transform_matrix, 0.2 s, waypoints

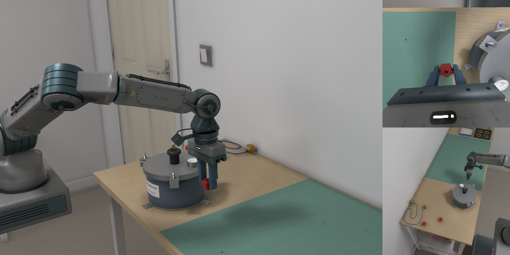R 476 -424 118, 0 -1 -100, -9 100 -1, 34. Camera -119 -1379 645, 48 82 -31, 86 -51 -5
matrix: -0.996 -0.093 0.001 0.476 -0.093 0.996 -0.011 -0.424 0.000 -0.011 -1.000 0.118; gripper: 0.034

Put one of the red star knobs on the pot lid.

matrix: -0.904 -0.428 -0.001 0.463 -0.428 0.904 0.001 -0.402 0.000 0.002 -1.000 0.136; gripper: 0.028
